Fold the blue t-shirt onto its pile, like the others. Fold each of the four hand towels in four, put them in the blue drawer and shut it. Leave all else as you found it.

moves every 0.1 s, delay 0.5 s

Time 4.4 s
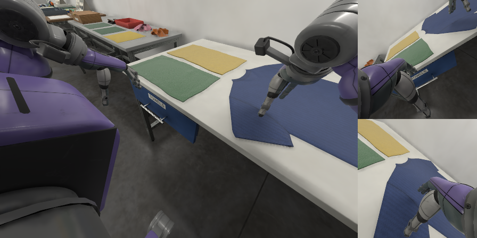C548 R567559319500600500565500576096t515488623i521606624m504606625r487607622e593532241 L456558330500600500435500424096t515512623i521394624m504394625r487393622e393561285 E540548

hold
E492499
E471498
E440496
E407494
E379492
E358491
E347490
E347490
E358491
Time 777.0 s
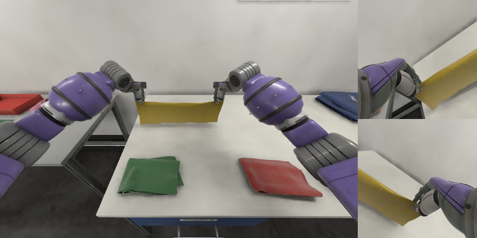C541 R549581379500599514500486599001t517542623i522558625m504557625r487553621e585561286 L454581379500599514500514401002t516459623i520442625m504443625r488448622e412553287 E500540

hold
hold
hold
hold
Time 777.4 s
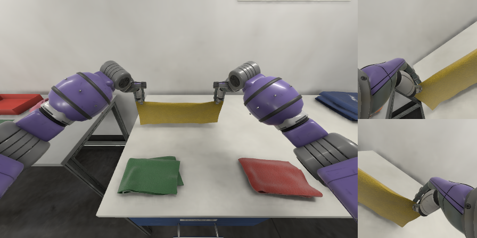C541 R549581379500599514500486599001t517542623i522558625m504557625r487553621e585561286 L454581379500599514500514401002t516459623i520442625m504443625r488448622e412553287 E500540

hold
hold
hold
hold
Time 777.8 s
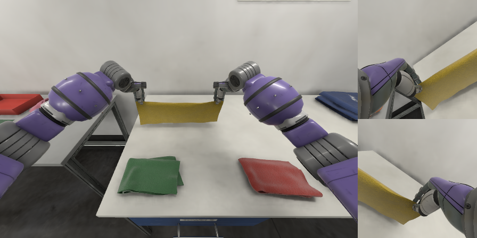C541 R549581379500599514500486599001t517542623i522558625m504557625r487553621e585561286 L454581379500599514500514401002t516459623i520442625m504443625r488448622e412553287 E500540

hold
hold
hold
hold
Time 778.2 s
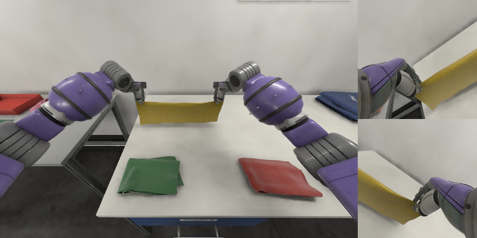C541 R549581379500599514500486599001t517542623i522558625m504557625r487553621e585561286 L454581379500599514500514401002t516459623i520442625m504443625r488448622e412553287 E500540

hold
hold
R500507497501500500500 L500507497501500500500
R500515495503500500500 L500514495502500500500
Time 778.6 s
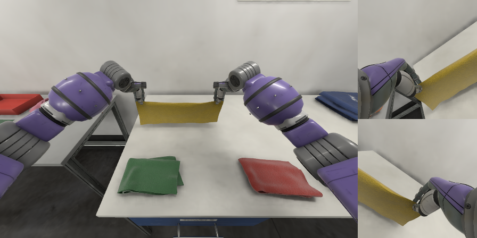C541 R549581379500599514500486599001t517542623i522558625m504557625r487553621e585561286 L454581379500599514500514401002t516459623i520442625m504443625r488448622e412553287 E500540

R500519494503500500500 L500519493503500500500
R500517494503500500500 L500517494504500500500e491508491
R500517493503500500500e508509489 L499518494503500500500
R500518492503500500500 L500518493503500500500
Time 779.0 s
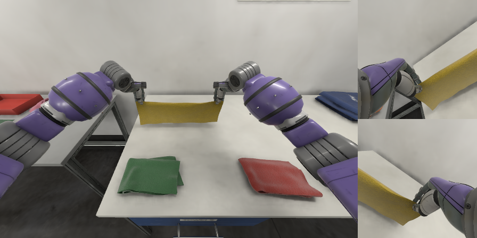C541 R549581379500599515500485599001t517542623i522558625m504557625r487553621e585562286 L454581379500599515500515401002t516459623i520442625m504443625r488448622e412553287 E500540

R501516489504500500500 L500516488504500500500
R501516484505500500500r500499500 L499516484505500500500
R501514482506500500500 L500514482506500500500
R500515481506500500500 L500514481506500500500
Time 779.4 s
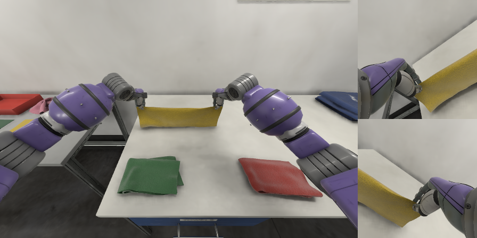C541 R549589376500598519500481598001t517542623i522558625m503558625r487553621e588567281 L454589376500598519500519402002t516459623i520442626m504443625r488448622e409557283 E500540

R500514482506500500500 L499514481506500500500
R500514482506500500500i498488496 L500515482506500499500
R500514482506500500500 L500515482506500500500
R501514482505500500500i499488496 L500514482505500500500
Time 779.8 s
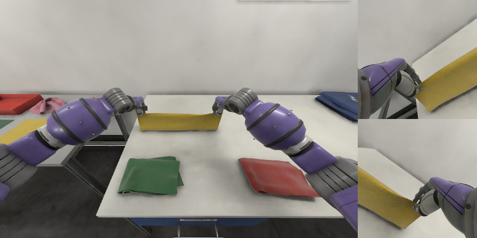C541 R549596370500596526500474596001t517542623i522558625m503558625r487552621e593572274 L454596370500597526500526404001t516459623i520442626m504443625r488448622e404563277 E500540

R500513483505500500500t501514494 L500512483505500500500
R500512484505500500500 L500512485505500500500
R500512484505500500500 L500512485505500500500
R500511485504500500500e507505484 L500511485504500500500
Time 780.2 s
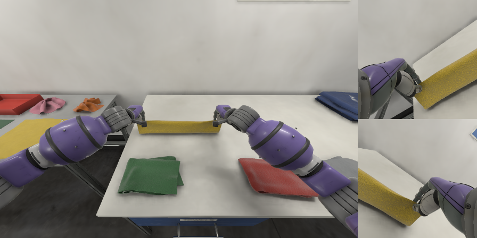C541 R549602363500594535500465594001t516542623i521558626m503557625r487552621e597578265 L454602363500594535500535406001t516459623i520441626m504443625r488448622e400568269 E500540

R500512485504500500500 L500512484504500500500
R501512485505500500500 L500512484504500500500e495505487
R500512485505500500500 L500511485505500500500e495504487
R500511485504500500500 L500511485505500500500
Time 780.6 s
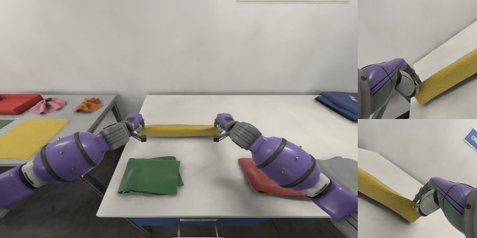C541 R549607356500591542500458591001t517542623i522558626m503557625r487552621e599582257 L454607356500591542500542409001t516459623i520441626m504443625r488448622e397572263 E500540

R500509487503500500500 L500510487504500500500
R501507489503500500500 L500507489503500500500
R500506490503500500500 L500505490502500500500
R500506490502500500500m501494497 L500506490502500500500
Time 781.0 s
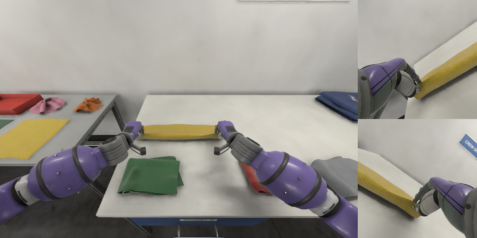C541 R549612350500588548500452588001t517542622i522558626m503558625r487552621e601584250 L454611350500588548500548412001t516458622i520441626m504443625r488448622e395574257 E500540

R500506490502500500500 L499506490502500500500
R501505491502500500500 L499506491502500500500
R500503494 L500503494
hold
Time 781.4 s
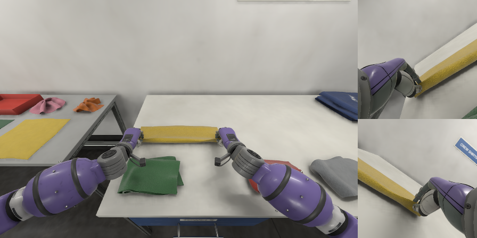C541 R549614345500586552500448586001t517542622i522558626m503558625r487552621e602586245 L454614345500586552500552414001t516458622i520441626m504443625r488447622e394576253 E500540

hold
hold
R500500499t500510496i499490496m500495498 Lt501490496i500511496m500505498
R500500498t500508497i499491497 L500500498t500492497i500510497
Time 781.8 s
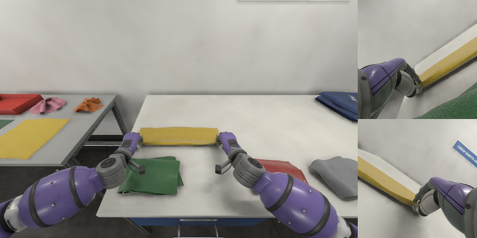C540 R549617341499584554500446584001t517542622i522558626m504558625r487552621e602587240 L454617341500584554500554416001t516458622i520441626m504443625r488447622e394577250 E500540

R500500498t499504499i499493498m500497499r500502500 L500499497t500495499i500507498m500503499r500499500
R500499498t499497501i499498499m500500499r500506500 Lt499502501i500502499m500500499r500495500
R501499498t498491502i500503500m500504500r500508500 L499499498t499508502i500497500m500496500r500493499
R501499497t499493501i500502500m500503500 L499499498t499507501i500499499m500498499r500493500
R500499497t499489501i500507500m500506501r500508500 L500499497t499511501i500494500m500494501r500492500
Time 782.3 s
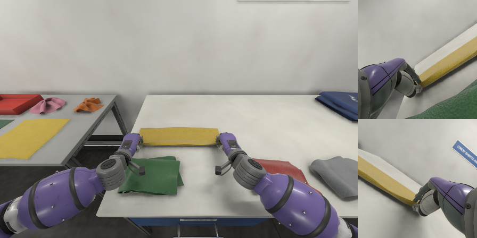C541 R549617341499584554500446584001t517542622i522558626m504558625r487552621e602587239 L454617341500584554500554416002t516459623i521441626m504443625r488447622e394577249 E500540

R500499498t500496500i500502500m500502500r500503500 L501499497t500504500i500498500m500498500r500497500
R500498498t500494500i500506500m500506500r500507500 L501499498t500506500i500494500m500494500r500493500
R500498498t500499500i500501500m500502500r500502500 L500498498t500501500i500498500m500498500r500498500
R500499498t500494500i500506500m500506500r500506500 L500499497t500506500i500494500m500494500r500493500
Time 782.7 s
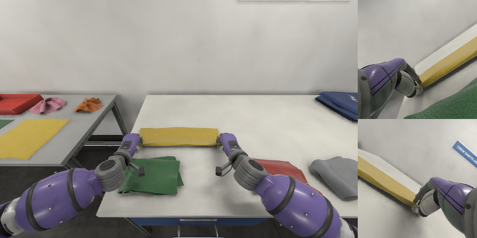C541 R549616340500584554500446584010t515535624i521560626m504560625r487559621e603587239 L454616340500584554500554416010t515465624i521440626m504440625r488441621e393577249 E500540

R500498497t500498500i500502500m500502500r500502500 L500498497t500502500i500498500m500498500r500498500
R500493496t500495500i500505500m500505500r500505500 L500493496t500505500i500495500m500495500r500495500
R500488495t500499500i500501500m500501500r500501500 L500488495t500501500i500499500m500498500r500499500
R500486494t500496500i500504500m500504500r500504500e507493501 L500486495t500505500i500495500m500495500r500496500
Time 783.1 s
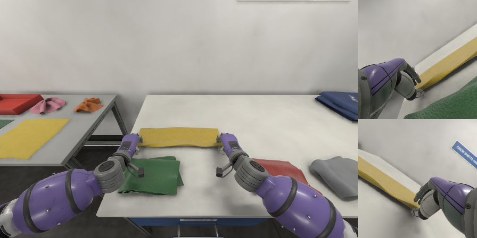C541 R549616339499584554500446584022t515529624i521565626m504565625r487566621e603587238 L454616339500584554500554416021t515471624i521435625m504435625r488434622e393577248 E500540

R501485495t500498500i500502500m500502500r500502500e508491501 L501485496500501501500t500502500i500498500m500498500r500498500
R508482497499500500500t500496500i500504500m500504500r500504500e511486502 L504485501497506502500t500506500i500494500m500495500r500494500
R515480499498500500500t500498500i500502500m500502500r500502500e516480502 L508485506495512502500t500502500i500498500m500498500r500498500
R519479499497500500500t500497500i500503500m500502500r500502500 L511484509493515502500t500506500i500494500m500494500r500494500
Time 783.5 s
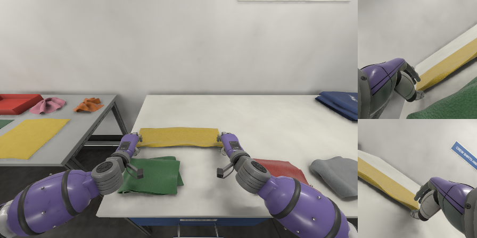C541 R549613337500584554500446584030t515525624i521569626m504569625r487570621e604586238 L454613337500584554500554416029t515475624i521431625m504431625r488430622e392576248 E500540

R519479500497500500500m500502500r500502500 L511484509493516502500t500502500i500499500m500498500r500499500
R519478500497500500500t500498500i500502500 L511483510493516502500t500507500i500494500m500494500r500493500
R519479500497500500500t500498500m500502500r500502500 L510484509493516502500t500502500i500499500m500499500r500499500
R519479500497500500500i500501500 L510484509493515502500t500507500i500493500m500494500r500493500e498476516
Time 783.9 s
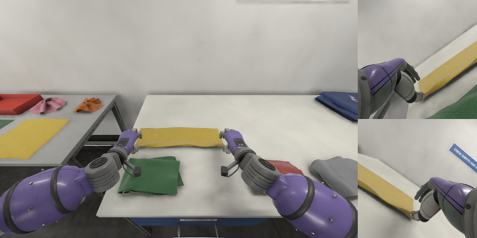C540 R552607336500584554500446584035t515522624i521572626m504572625r487573622e607582238 L455608337502585552494552415037t515479624i521427625m504427625r488426622e390573248 E500540

R519479500497500500500t500498500i500502500m500502500r500502500 L511484510493515502500t500502500i500498500m500499500r500499500
R519479500496500500500 L512484510493516502500t501507500i500493500m500493500r500493500
R519479500496500500500t500498500i500502500m500502500r500502500 L511485509493516502500t501502500i500499500m500498500r500499500
R519478500497500500500 L511484509493515502500t500507500i500494500m500493500r500493500
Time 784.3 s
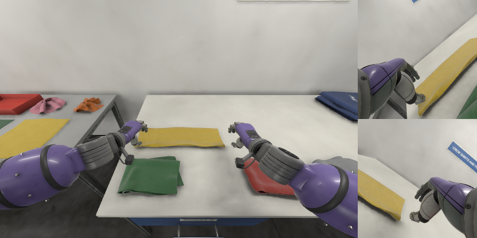C541 R561596335500587549500451587040t515519624i521575626m504575625r487575622e616569238 L461600341511591540470541414048t515485624i521422625m504421625r488421622e387562256 E500540

R518479500498500500500 L511485508494514502500t500506500i500494500m500494500r500494500
R512487500498500500500 L508490505496510501500
hold
hold
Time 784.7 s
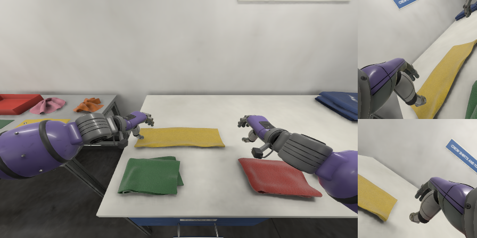C541 R569588335500589545500455589044t514518624i521577626m504577626r487577622e622557237 L466594344515595528449532420058t515490625i521416626m504416625r488416622e388553263 E500540

L499500500
hold
R500500500 Lt500502500i500498500m500499500r500501500
Lt500507500i501492500m501495500r500516497
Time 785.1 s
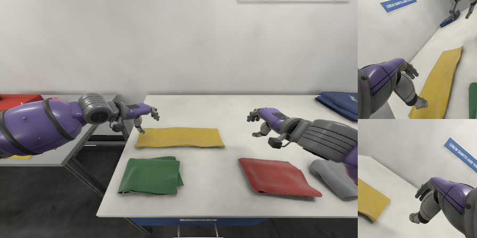C541 R574582335500591542500458591046t514517624i521577626m504578626r487578621e624550235 L469590346517597520438526426070t515495625i521411626m504411625r488410622e391549269 E500540

Lt500512500i502487500m502489501r501541480
Lt500514499i503487499m502485500r502547455
Li502492498r502531451
Lm501493499r502511468
hold
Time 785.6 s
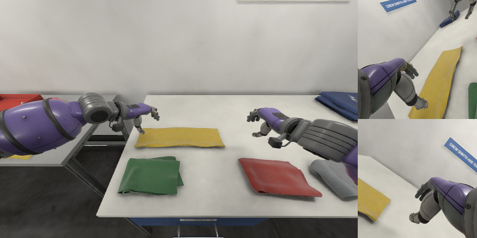C541 R574582335500591542500458591046t514517624i521577626m504578626r487578621e624550235 L469590346517597520438526426074t515498625i521408626m504409625r488414621e391549268 E500540

Lr500500495
Lt500501500
hold
Lt500498500i500498499m500503500
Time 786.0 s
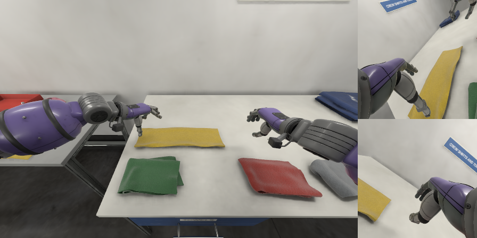C541 R574582335500591542500458591046t514517624i521577626m504578626r487578621e624550235 L469590346517597520438526426096t515511623i524397625m506395625r490460571e391549268 E500540

L505503502499504501500t500498501i500497499m500502500
L512506505498511503500i500497499m500501500
L516508507498516504500t500496501i500497499m500501500
L517509507499517504500t500498501
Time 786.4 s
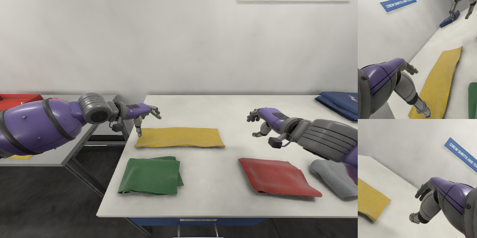C541 R574582335500591542500458591046t514517624i521577626m504578626r487578621e624550235 L469590346517597520438526426096t515513623i523399626m506394625r490460567e391549268 E500540

L518510506498516504500t500497501
L518509507498517505500t500493502i501500500m500503501r500500499e521500521
L518508507498517505500t500498500m500503500
L518509507498517504500t500498500i500501500m500505500
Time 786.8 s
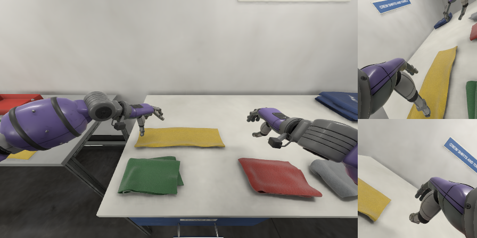C541 R574582335500591542500458591046t514517624i521577626m504578626r487578621e624550235 L473592348516598516428522435096t515510624i523399626m506395625r490460567e394549273 E500540

L518509507498516504500t500499499m500504500
L518509507498517505500m500504500
L518508507499516505500t500498500m500504500
L518509506499517504500t500498500i501497498
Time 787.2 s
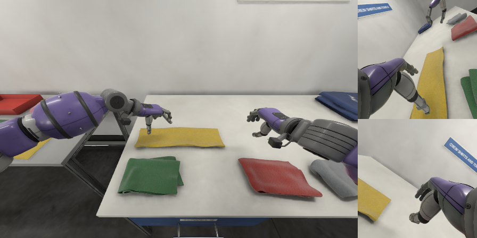C541 R574582335500591542500458591046t514517624i521577626m504578626r487578621e624550235 L480596350512599509412515454090t515504625i524400626m506398626r490460566e403550282 E500540

L517510506498517504500i501493498m500501500
L518509507498516505500t500491501i500496499m500503500r500500499
L518510505499512504500t500498500i500497498m500502500r500500501
L516512502i500504499r500500501
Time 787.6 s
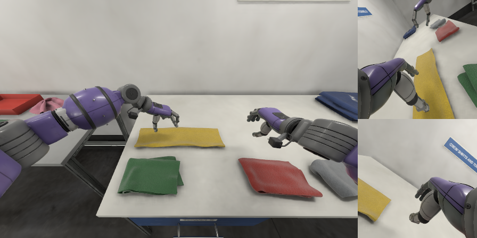C541 R574582335500591542500458591046t514517624i521577626m504578626r487578621e624550235 L488600353507600504403508477084t515503625i523405627m506403625r490460566e416552290 E500540

L512514500t500497500i500497499m500503500r501500500
L513514500500500500500t500488500i500500499m500507500r500500497
L514514500t500502500i500496499m501500500r501500500
L514513500i500501499m500497500r500500501
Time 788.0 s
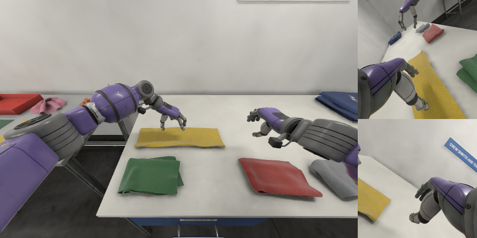C541 R574582335500591542500458591046t514517624i521577626m504578626r487578621e624550235 L495603355503600500400503498079t515498625i523403627m506406625r490460565e428552295 E500540

L510512500i500502499m500496500
L504511500t500503499
L501510500t500499500i501500500m500501500
L500510500t500491501i500503501m500505500r500500498e502501500
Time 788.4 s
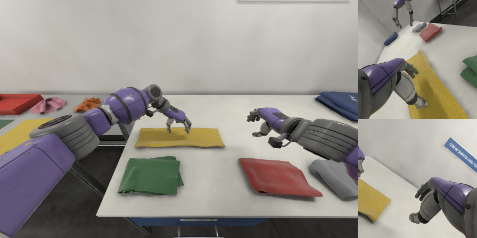C541 R574582335500591542500458591046t514517624i521577626m504578626r487578621e624550235 L501610355502600500400502500069t515491625i523403626m506411625r490460564e438555297 E500540

L500510500t500501500i500502500m500499500r499500500
L500509500m500498500r500500501
L500507500t500505499m500497500r500500501
hold
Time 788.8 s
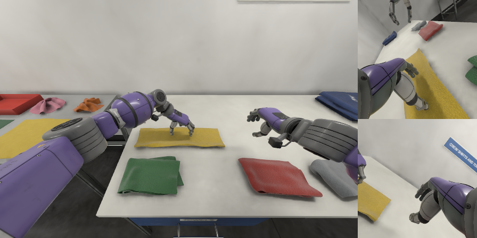C541 R574582335500591542500458591046t514517624i521577626m504578626r487578621e624550235 L504615355502600500400502500078t515499625i523405625m506407625r490460566e441557297 E500540

Lt500504499m500498500
hold
Lt500502499m500499500
Lt500498500i500501500m500501500
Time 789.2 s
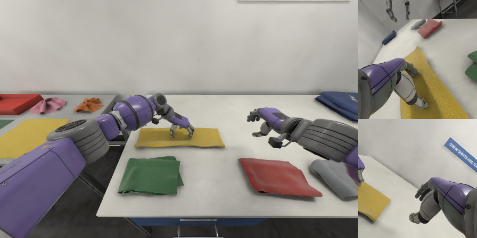C540 R574582335500591542500458591046t514517624i521577626m504578626r487578621e624550235 L504618356502600500400502500074t515497625i523407625m506408625r490460566e442558297 E500540

Lt500493500i500504500m500504500r500500498
Lt500485500i500508500m500508499r500500497
Lt501478499i500511500m500511499r500500497
L500502500t501476498i499513500m500513499r500500497
Lt501484498i500511499m500510499r500500497
Lt500493499i500509500m500508500r500500497
Lt500499500m500506500r500500497
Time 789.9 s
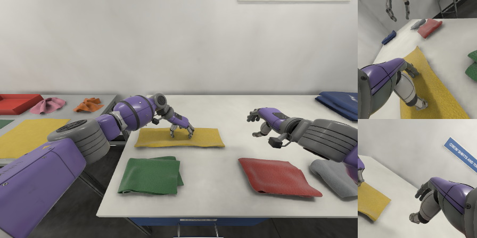C540 R574582335500591542500458591046t514517624i521577626m504578626r487578621e624550235 L504618356502600500400502500067t515493624i523411625m506411625r490460565e443558297 E500540

Lt500502501i500503500m500503501r500500499
Lt499507501i500499500m500498501r500500503
Lt499512501i500495500m500494501r500500506
Lt499513501i500494500m500493501
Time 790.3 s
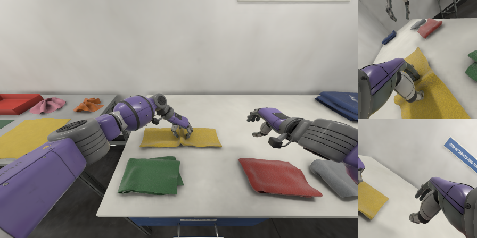C540 R574582335500591542500458591046t514517624i521577626m504578626r487578621e624550235 L504618356502600500400502500033t516472623i523424625m506424624r490460561e443558297 E500540

Lt500512501i500494500m500494501r500500504
Lt500510500m500495500
Lt500508500i501497500m500496500r500500501
Lt500503500i501499500m500498500
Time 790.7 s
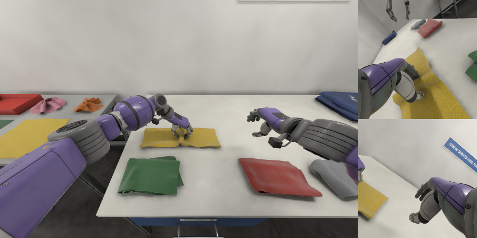C540 R574582335500591542500458591046t514517624i521577626m504578626r487578621e624550235 L504618356502600500400502500037t515477624i523424625m506425625r490460562e443558297 E500540

Lt500496500i500501500m500501500
Lt501487500i499505500m500505500r500500498
Lt501478497i499510499m500509498r500500497
Lt502476496i499511499m500511498
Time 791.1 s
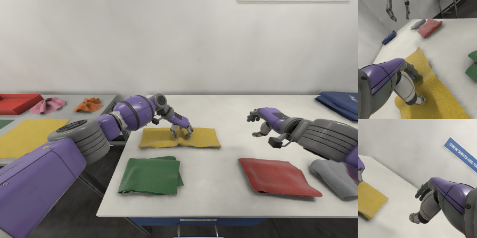C540 R574582335500591542500458591046t514517624i521577626m504578626r487578621e624550235 L504618356502600500400502500054t515488624i523419625m506419625r490460566e443558297 E500540

Lt502480495i500511499m500511498r500500497
Lt501490498i500508499r500500497
Lt500497500m500505500
Lt499502502i500502500m500502501r500500497
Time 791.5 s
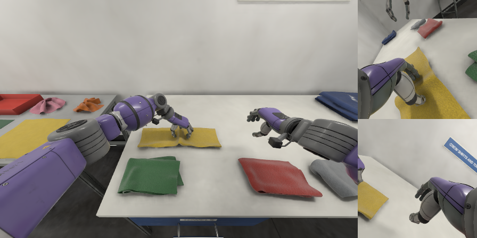C540 R574582335500591542500458591046t514517624i521577626m504578626r487578621e624550235 L504618356502600500400502500041t515479624i523423625m506423625r490460565e443558297 E500540

hold
Lt499503502i500501501r500499497
Lt500498500i500503500m500503500
Lt500498500r500499498
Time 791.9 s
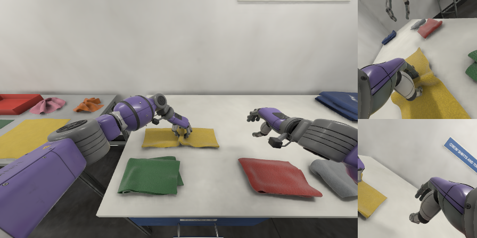C540 R574582335500591542500458591046t514517624i521577626m504578626r487578621e624550235 L504618356502600500400502500016t516464621i523432624m506432623r490460561e443558297 E500540

Lt500491497i500507499m500506499r500499499
Lt501490497i499507499m500507499r500499499
Lt501486495i499509498m499508498r500499499
Lt501485495i499508498m499508498r500499499
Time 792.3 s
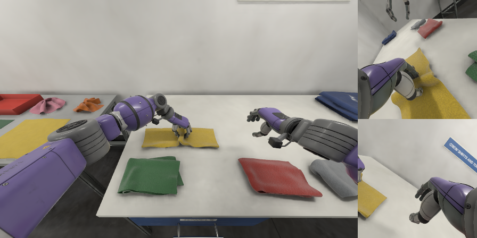C540 R574582335500591542500458591046t514517624i521577626m504578626r487578621e624550235 L504618356502600500400502500017t516465623i523433625m506434624r490459558e443558297 E500540

Li499508498
Lt502485495i499508498m500507498
Lt502485494i499509497m500508497
Lt502484494
hold
